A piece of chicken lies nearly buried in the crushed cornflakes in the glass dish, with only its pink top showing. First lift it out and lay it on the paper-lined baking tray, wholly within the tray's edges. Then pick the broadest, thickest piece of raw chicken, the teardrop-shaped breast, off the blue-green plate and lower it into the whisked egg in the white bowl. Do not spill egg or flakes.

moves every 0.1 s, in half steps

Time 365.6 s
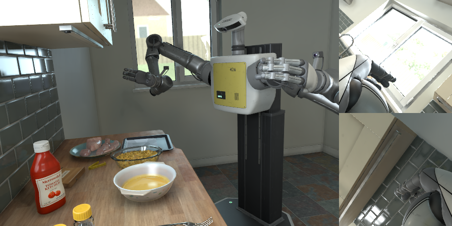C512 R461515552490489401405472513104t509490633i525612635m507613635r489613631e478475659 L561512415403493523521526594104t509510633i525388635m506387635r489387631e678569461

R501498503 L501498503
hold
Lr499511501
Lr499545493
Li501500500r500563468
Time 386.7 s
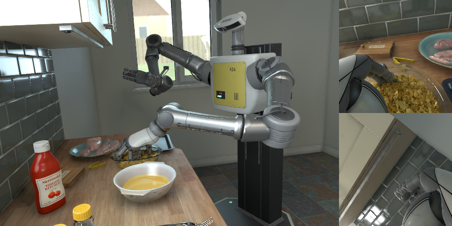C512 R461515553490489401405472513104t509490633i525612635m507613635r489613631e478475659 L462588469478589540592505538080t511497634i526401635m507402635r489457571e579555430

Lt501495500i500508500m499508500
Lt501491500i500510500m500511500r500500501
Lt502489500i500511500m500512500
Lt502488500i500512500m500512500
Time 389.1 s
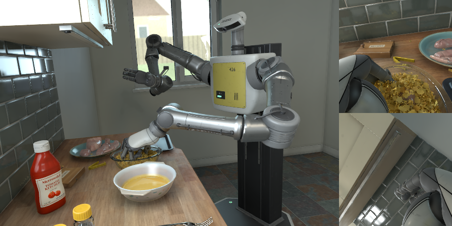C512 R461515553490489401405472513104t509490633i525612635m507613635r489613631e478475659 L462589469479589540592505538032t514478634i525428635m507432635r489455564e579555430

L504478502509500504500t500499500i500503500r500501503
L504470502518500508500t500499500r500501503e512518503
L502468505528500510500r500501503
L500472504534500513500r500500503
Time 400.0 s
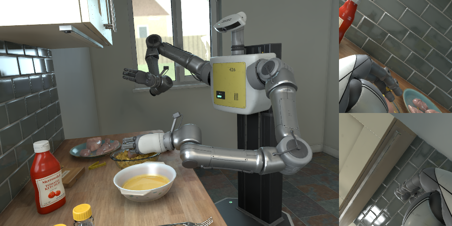C512 R461515553490489401405472513104t509490633i525612635m507613635r489613631e478475659 L461574474440528575579509560038t514477634i526422635m507422635r489457571e595584444

hold
hold
hold
hold
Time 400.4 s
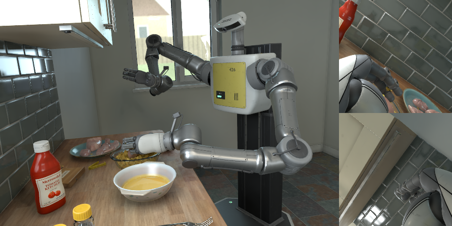C512 R461515553490489401405472513104t509490633i525612635m507613635r489613631e478475659 L461574474440528575579509560038t514477634i526422635m507422635r489457571e595584444

hold
L503496497496502498500t499504500i500496500m500496500
L504494495490502493500t499507500i500493500m500492500
L507490490480506487500t498510500i500490500m500490500
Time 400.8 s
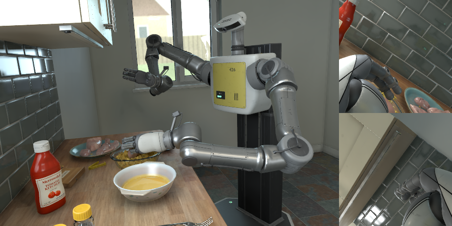C512 R461515553490489401405472513104t509490633i525612635m507613635r489613631e478475659 L461574473442534574580509559049t513481634i526417636m507417635r489457571e595582442

L510488487472508483500t498510500i500490500m500489500
L511488485469510480500t498511500i500489500m500489500
L510488487469510480500t498511500i500489500m500489500
L509488484469510480500t499509500i500491500m500491500
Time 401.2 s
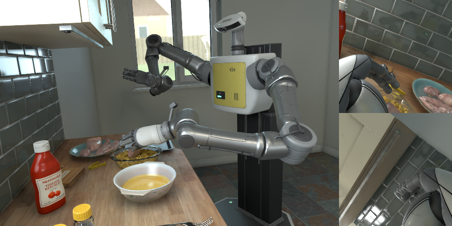C512 R461515552490489401405472513104t509490633i525612635m507613635r489613631e478475659 L463573469453556568585509552076t511495634i526403636m507403635r489457571e593569434

L511490485468510479500e478444475
L513492481468510479500
L514494482468510479500
L515498480469510480500
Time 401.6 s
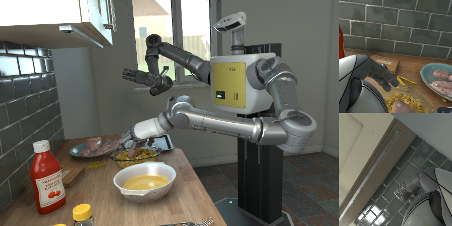C512 R461515552490489401405472513104t509490633i525612635m507613635r489613631e478475659 L466573465466576556590508544083t511499634i526399636m507399635r489457571e589558429

L514496484471508481500
L510498487476506485500
L508496491483506488500
L507498494492504494500
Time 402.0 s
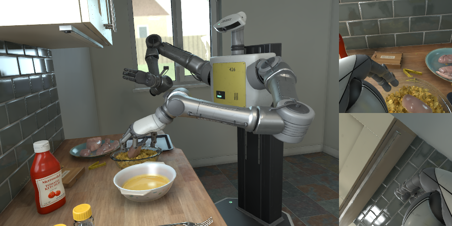C512 R461515553490489401405472513104t509490633i525612635m507613635r489613631e478475659 L468573462477586545592504539083t511499634i526399636m507399635r489457571e586550426

hold
hold
hold
L502496505495502502500t500497500i500502500m500504500
L502494510488506503500t501494500i500506500m500507500
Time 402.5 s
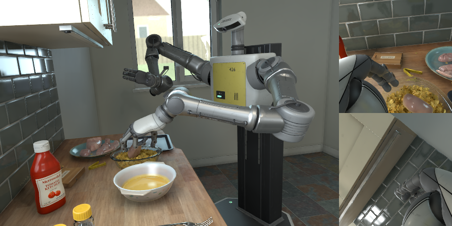C512 R461515552490489401405472513104t509490633i525612635m507613635r489613631e478475659 L469573462477587543593506537080t511497634i526401636m507401635r489457571e586549426

L502492516477512507500t502491500i500509500m500510500
L501490518472516509500t502490500i500510500m500510500
L502488521468518512500t502489500i500511500m500511500
L504488521467518512500t501491500i500504500m500505500
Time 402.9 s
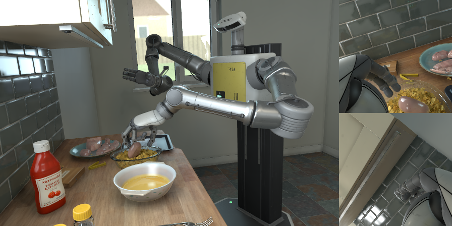C512 R461515553490489401405472513104t509490633i525612635m507613635r489613631e478475659 L468572465474593527595519524055t513485634i526414636m507414635r489457571e585546425

L504490521467520512500t500497500i500504500m500505500
L504488521467520510500t500498500i500503500
L504488521467520512500t500498500
L503490523467518512500t500501500
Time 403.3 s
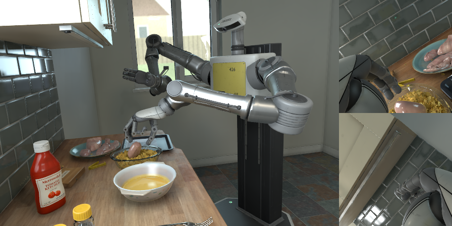C512 R461515553490489401405472513104t509490633i525612635m507613635r489613631e478475659 L469570469469595508595530505048t513481634i526417636m507418635r489457571e584543425

L504492521467518512500t500499500i500502500m500501500
L502494521467518510500i500501500m500499500
L497506516469518510500t500499500
L492520514469518510500m500499500
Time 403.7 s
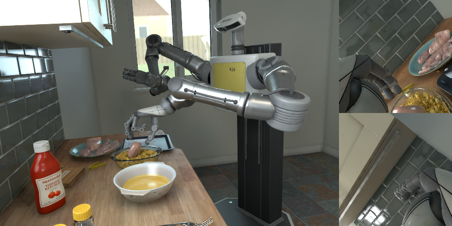C512 R461515553490489401405472513104t509490633i525612635m507613635r489613631e478475659 L468570472462592491592536485048t513481634i526418636m507417635r489457571e583541425

L487534510474514508500e487506505
L483540504482510505500e485498504
L483538499492506503500e488500503
L486532496e488496503
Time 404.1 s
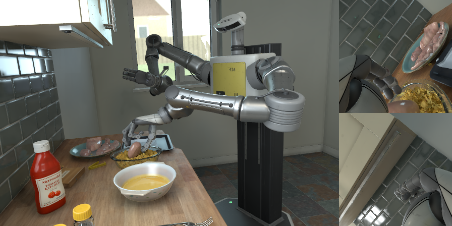C512 R461515553490489401405472513104t509490633i525612635m507613635r489613631e478475659 L464578472458589484589537475048t513481634i526418636m507417635r489457571e580541426

L491524496499500502500e491492500
L495514496e491488500
L499506497
hold
